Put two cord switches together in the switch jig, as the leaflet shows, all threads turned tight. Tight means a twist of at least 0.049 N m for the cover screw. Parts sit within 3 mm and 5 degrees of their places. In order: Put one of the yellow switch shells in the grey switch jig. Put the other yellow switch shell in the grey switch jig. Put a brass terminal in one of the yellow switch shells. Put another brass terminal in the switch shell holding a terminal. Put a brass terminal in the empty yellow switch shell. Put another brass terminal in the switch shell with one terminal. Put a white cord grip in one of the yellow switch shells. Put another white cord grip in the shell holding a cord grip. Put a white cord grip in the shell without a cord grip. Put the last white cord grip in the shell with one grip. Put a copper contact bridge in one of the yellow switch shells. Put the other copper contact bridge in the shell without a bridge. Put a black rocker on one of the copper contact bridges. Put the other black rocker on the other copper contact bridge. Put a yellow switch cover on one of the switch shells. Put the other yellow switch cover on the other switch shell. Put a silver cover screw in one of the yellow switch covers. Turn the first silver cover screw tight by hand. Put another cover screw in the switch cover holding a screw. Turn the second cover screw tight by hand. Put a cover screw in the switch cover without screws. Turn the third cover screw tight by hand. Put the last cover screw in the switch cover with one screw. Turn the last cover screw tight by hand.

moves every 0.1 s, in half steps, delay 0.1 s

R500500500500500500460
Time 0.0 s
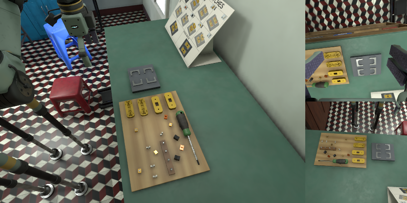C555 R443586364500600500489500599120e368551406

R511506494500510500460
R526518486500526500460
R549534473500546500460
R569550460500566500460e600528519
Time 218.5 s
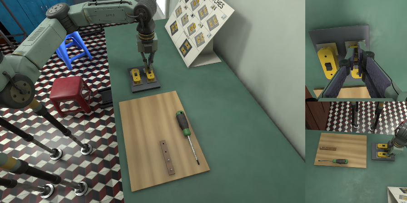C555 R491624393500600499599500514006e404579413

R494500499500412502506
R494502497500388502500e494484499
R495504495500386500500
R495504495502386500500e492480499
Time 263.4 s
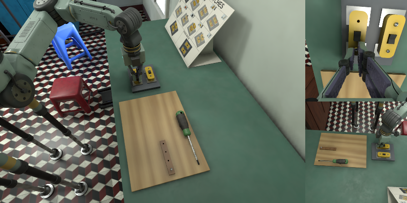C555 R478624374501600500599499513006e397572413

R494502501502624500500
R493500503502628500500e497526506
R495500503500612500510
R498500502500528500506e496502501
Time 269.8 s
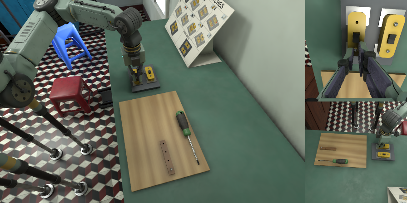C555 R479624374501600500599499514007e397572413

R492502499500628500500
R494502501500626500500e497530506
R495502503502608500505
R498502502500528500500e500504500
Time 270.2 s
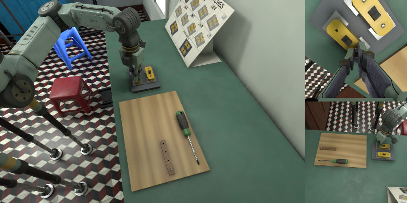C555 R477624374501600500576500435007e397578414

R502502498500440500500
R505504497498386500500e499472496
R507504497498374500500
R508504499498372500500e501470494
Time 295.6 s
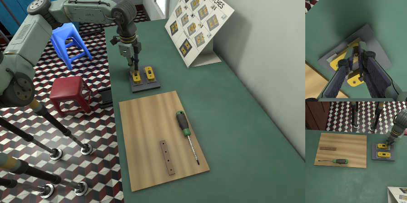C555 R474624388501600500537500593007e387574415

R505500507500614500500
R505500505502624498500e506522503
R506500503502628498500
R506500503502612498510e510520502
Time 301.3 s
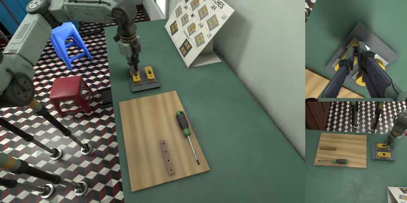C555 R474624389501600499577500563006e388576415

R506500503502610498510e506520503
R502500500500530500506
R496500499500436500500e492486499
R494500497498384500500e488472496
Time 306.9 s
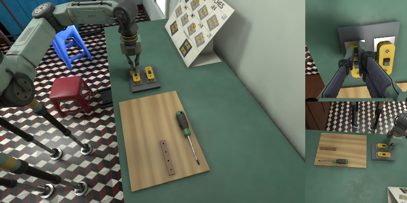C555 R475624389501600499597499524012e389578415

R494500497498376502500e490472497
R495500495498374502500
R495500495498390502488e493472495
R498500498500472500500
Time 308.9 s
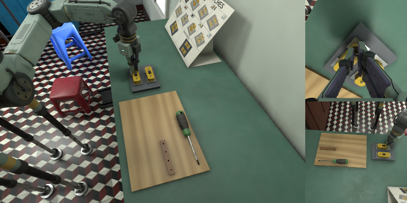C555 R474624389501600499573500568006e388576415

R506500503500606498500e510520502
R504500503500570500500
hold
hold
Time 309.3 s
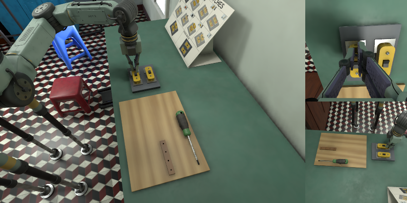C555 R475624389501600499599499514006e389579416

hold
R498500500500456500510
R496500497500412500506e490480498
R494500497500388500500
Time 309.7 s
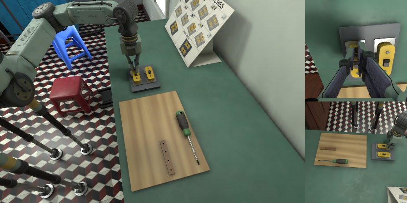C555 R475624389501600499595499532009e389578415

R495500495498386502500e490472497
R495502495498386502500
R497500495498400500488
R498500498500478500500e496494499
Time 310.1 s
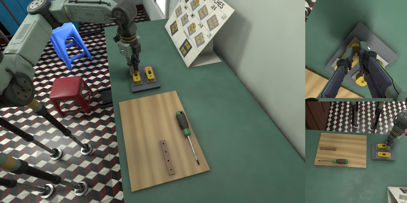C555 R474624388501600499543500590011e387573415

R502500502500564500500
R505500505502616500500e508520503
R505500505502626498500
R505500505502624498500e508526503
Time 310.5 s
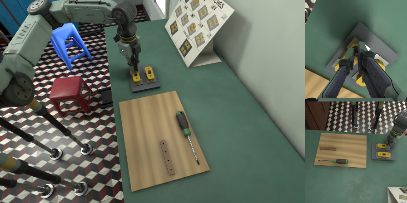C555 R474624389501600499577500563006e388577415

R506500503500608500510
R502500500500526500506e502502500
R498500500500438500500
R494500497500386500500e490472497
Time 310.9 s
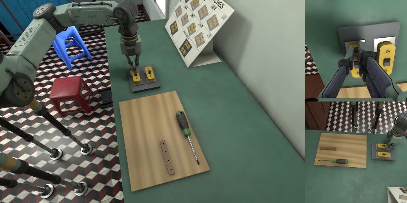C555 R475624389501600499597499524012e389578415

R495500495498374502500
R495500495498372502500e488470496
R497500495498388502488
R498500500500474500500
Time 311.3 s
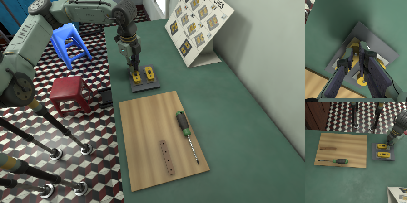C555 R474624389501600499545500589011e387573415

R502500502500562500500e504514503
R503500505502614498500
R505500505502624498500e508524503
R506500503502626498500
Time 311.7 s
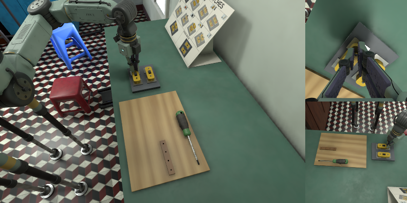C555 R474624389501600499577499564006e388577415

R506500503500610500510e510518502
R502500500500526500506
R496500499500438500500e492486499
R494500497500386500500
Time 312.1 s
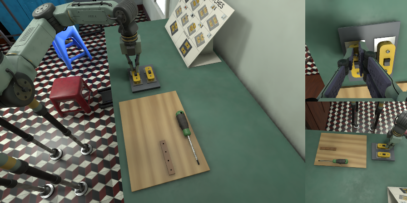C555 R475624389501600499597499524012e389578415

R494500497498374502500e490472497
R497500495498376502500
R497500495498390502488e495472495
R498500498500470500500
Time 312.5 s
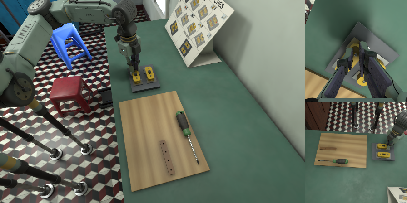C555 R474624389501600499545500589011e387573415

R502500502500564500500e502512502
R503500505502614498500
R505500505502624498500e510526503
R506500503502626498500
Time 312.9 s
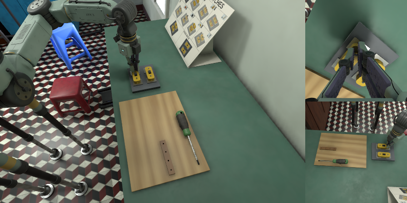C555 R474624389501600499577499564006e388577415

R506500503500610500510e510516502
R502500502500528500506
R496500499500438500500
R494500497500388500500e488480498
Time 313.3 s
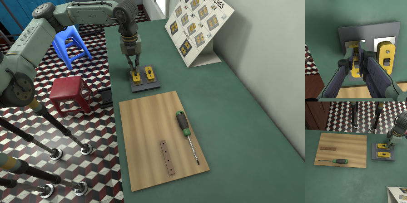C555 R475624389501600499597499524012e389579416

R495500495498376502500
R495500495498374502500e493468495
R497500495498388502488
R498500500500466500500
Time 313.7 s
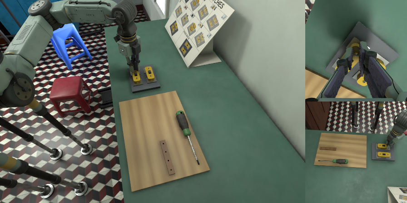C555 R474624389501600499545500589011e387573415

R502500502500552500500e504514503
R503500505502604498500
R505500505502614498500e508522503
R506500503502616498500
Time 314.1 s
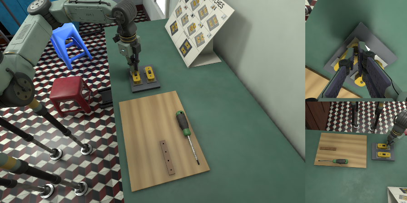C555 R474624389501600499573499568006e388577415

R506500503500606500500e510516502
R504500501500570500500
R502500500
hold
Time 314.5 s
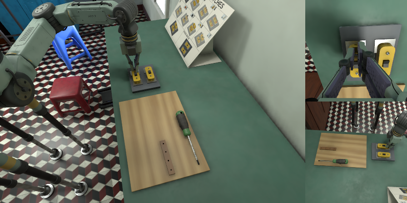C555 R475624389501600499599499515006e389579416

R500500500500500500500
R500500500500494500510
R498500500500456500506
R496500499500414500500e492486499
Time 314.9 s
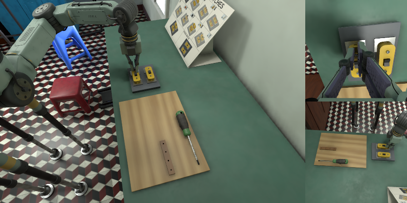C555 R475624389501600499598499518009e389579416

R494500497500392500500e490474497
R495500495500386502500
R495502495498386502500e492478497
R497500495498400500488
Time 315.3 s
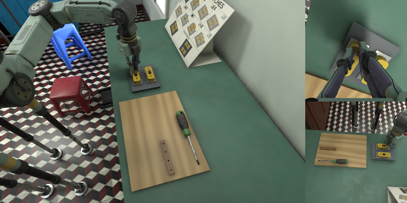C555 R474624389501600500560500580012e388574415

R498500500500478500500e496494499
R502500502500566500500
R505500505500616500500e510524503
R505500505500624498500
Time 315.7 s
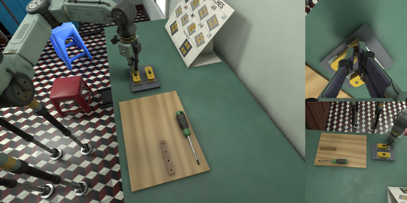C555 R474624389501600499561500579006e388576415

R505500505502628498500e506522503
R506502503502612498510
R502500500502526500505e502500500
R498500500500436500500
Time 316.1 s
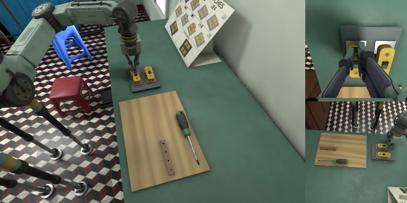C555 R475624389501600499599499512009e389580416

R494500497498386502500e488476498
R493502495498374502500
R495500495498376502500e490474497
R497500493498390500489
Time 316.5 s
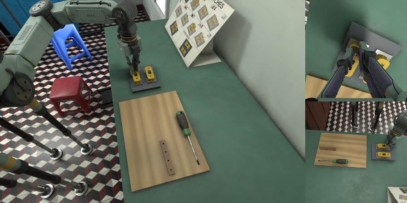C555 R474624389501600499563500577011e388575415

R500500500500470500500e494490499
R502500502502564500500
R503500505502614500500e510524503
R505500505500626498500e508526503
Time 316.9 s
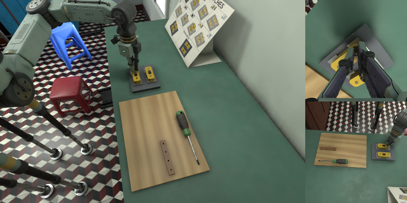C555 R474624389501600499561500579006e388576415

R505500505500626498500
R506500503502612498510e510520502
R502500500502528500506
R498500500500436500500e492482499
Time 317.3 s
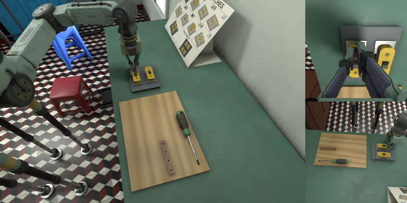C555 R475624389501600499599499512009e389580416

R494500497498384500500
R493502495498376502500e490474497
R495502495498372502500e490474497
R497500495498392502488
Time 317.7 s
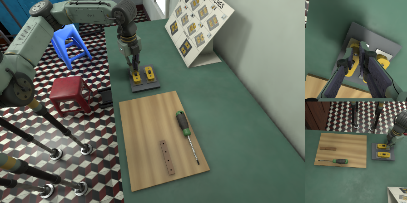C555 R474624389501600499563500578012e387574415

R500500498500474500500
R502500502502562500500e504514503
R505500505502614498500e506520503
R505500505500626498500
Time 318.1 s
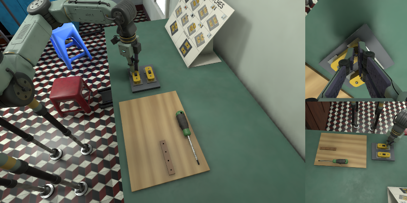C555 R474624389501600500562500579006e388576415

R506500503500624500500e508522503
R506502503502610500510
R502500500502530500506
R498500500500438500500e494490499
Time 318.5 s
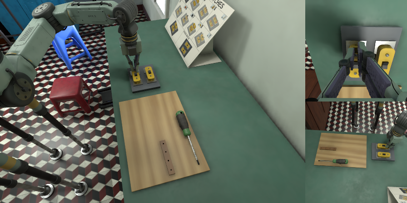C555 R475624389501600499599499512010e390580416

R494502497498386500500
R493500495498372500500e488472496
R495500493498374502500e490470497
R497500495500390502488
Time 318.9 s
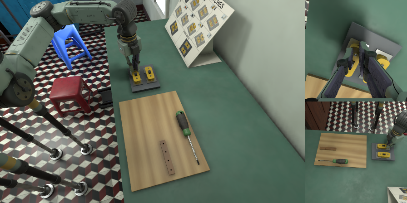C555 R474624389501600499563500578012e387575415

R500500500500468500500
R501502504500552500500e502514502
R503500505500604500500
R505500505502616498500e506522503
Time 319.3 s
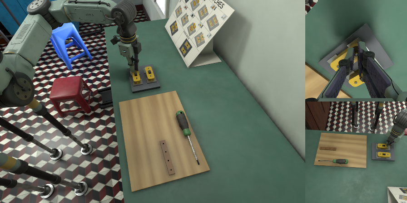C555 R474624389501600499557500582006e388576415

R506500503502616498500
R506500503502606498500e508516501
R504500503500572500500
R502500500
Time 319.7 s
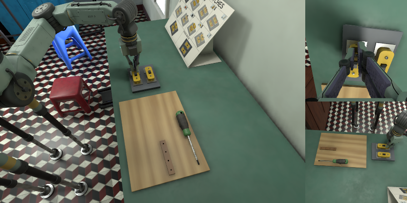C555 R475624389501600499598499519005e389580416

hold
hold
R498500500500456500510
R496500499500412500506e490482498
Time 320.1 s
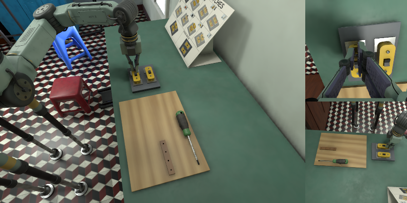C555 R475624389501600499599499516005e389580416

R494502497500388500500
R495502495498386502500e492476497
R495504495498384502500
R497504495498402500488e492478497
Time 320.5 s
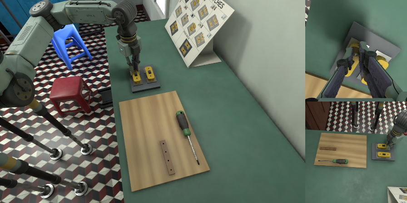C555 R474624389501600499560500580012e388575415

R500504498500478500500
R504502503500564500500
R505502505502616500500e510526503
R505502505502626498500
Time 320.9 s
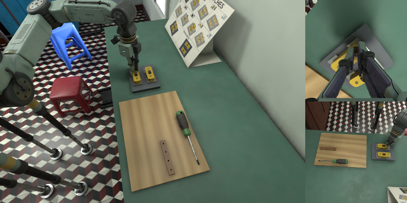C555 R474624389501600499560500580006e388577415

R506502503502630498500e506522503
R506502503500610498510
R502502500500528500506
R496502499500438500500e494490499
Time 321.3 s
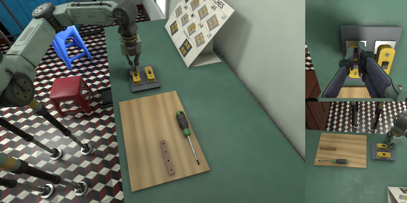C555 R475624389501600499599499513008e389580416

R494504497500386502500
R495504495498374502500e486474498
R495504493498370502500
R497504493498386500488e490476497
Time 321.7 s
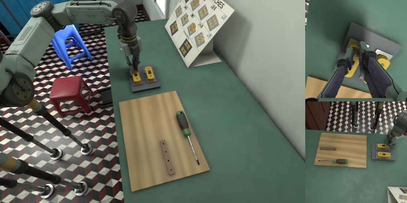C555 R474624389501600499563500578012e388575415

R501502496500472500500
R504502503500562498500e502514502
R505502505500614498500
R505502505500624498500e506524503
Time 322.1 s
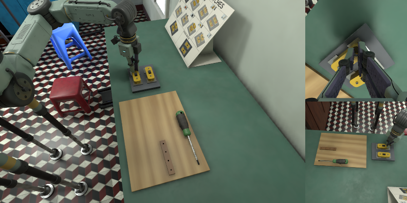C555 R474624389501600499561500579006e388577415

R505502505502628500500
R506502503502610498510
R502502500500530500506e504508501
R498502500500438500500
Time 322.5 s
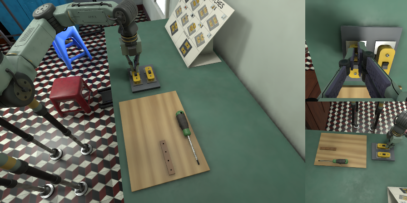C555 R475624389501600499599499513007e390580416

R494502497500386502500e488474498
R495504495498374500500
R495504493498372500500e488472496
R497504493498390500488
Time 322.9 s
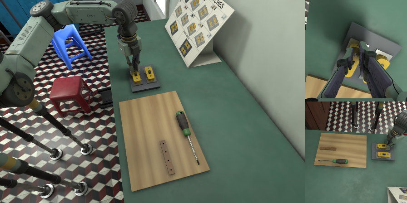C555 R474624389501600500563500578012e387575415

R500504498500472500500
R503502505500562500500e504514503
R505502507500614500500
R505502505500628498500e506522503
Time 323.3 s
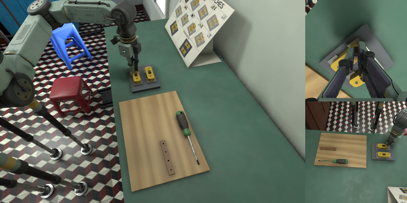C555 R474624389501600499561500579006e388577415

R506502503502626498500
R506502501502612498510
R502502500500530500506e504508501
R498502500498440500500
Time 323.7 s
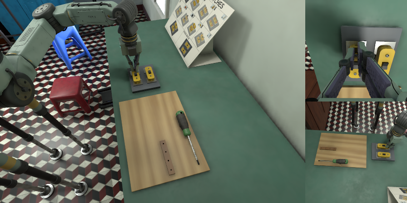C555 R475624389501600499599499513009e390580416

R494504499498388500500e486478498
R495504495498376502500
R495504493498374502500e490472497
R497504493498388502488
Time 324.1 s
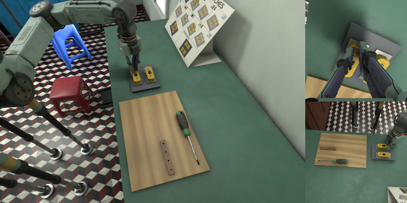C555 R474624389501600499564500577012e388576415

R499504496500464500500
R504502503500552500500e502512502
R505502505500604500500
R505502505502616498500e508526503
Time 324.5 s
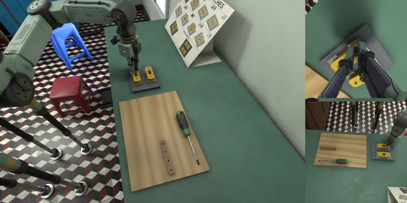C555 R474624389501600499557500582006e388576415

R506502503502616498500e506520503
R506502503502608498500
R504502501500570500500
R502502500500528500500
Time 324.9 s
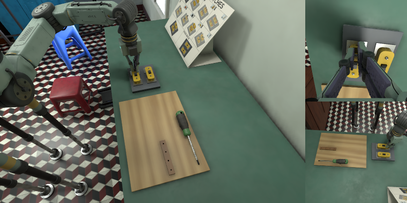C555 R475624389501600500598499519006e390580416

R500502500500506500500
R500502500
R500502500500494500510
R498502500500456500506e494488499
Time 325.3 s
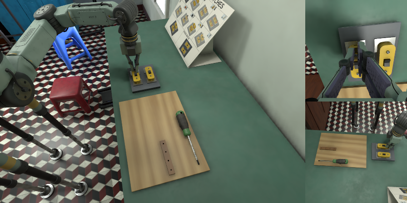C555 R475624389501600499599499514006e390581416

R496502497500414500500
R494502497500388500500e488478498
R495502495498384500500
R497502495498384502500e492476497
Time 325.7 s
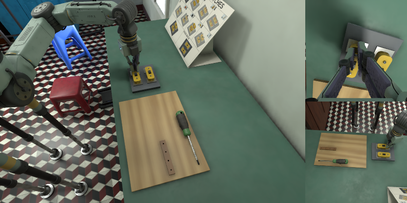C555 R474624389501600500575499566008e388577415

R497504495498400502490
R500504498500478500500
R504502503500564498500e502514502
R505502505500614500500
